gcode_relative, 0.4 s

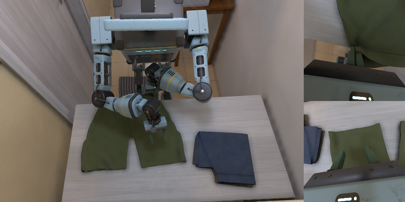R 581 20 111, 51 13 -85, 18 -98 -4, 58. L 284 22 22, 35 8 -93, 1 -100 -8, 2. Base. Camera 896 7 1153, -46 -1 -89, 4 100 -3

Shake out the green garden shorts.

T1 G91 G1 X26.1 Y58.1 Z-17.3 A-1.7 B-0.8 C1.9 S55.0
T2 G91 G1 X0.0 Y0.0 Z0.0 A0.0 B0.0 C0.0 S0.0
